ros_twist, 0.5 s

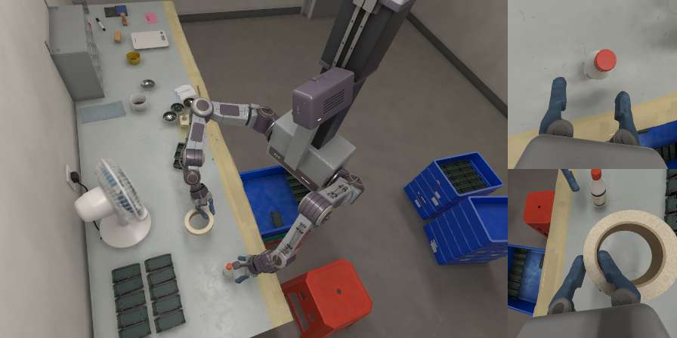R 436 -113 166, 8 64 -77, 99 -13 0, 15. L 478 122 90, 31 -38 -87, -78 -63 0, 72. Base. Camera 781 272 1296, -47 -30 -83, -69 71 13

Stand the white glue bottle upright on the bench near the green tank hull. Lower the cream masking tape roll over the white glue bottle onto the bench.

right_twist: {linear: {x: 0.013, y: 0.194, z: 0.002}, angular: {x: 0.00, y: 0.00, z: 0.00}}
right_gripper: {position: 0.000}
left_twist: {linear: {x: -0.048, y: 0.178, z: 0.104}, angular: {x: 0.24, y: 0.28, z: 0.40}}
left_gripper: {position: 0.072}
cmd_vel: {linear: {x: 0.000, y: 0.000}, angular: {z: 0.000}}
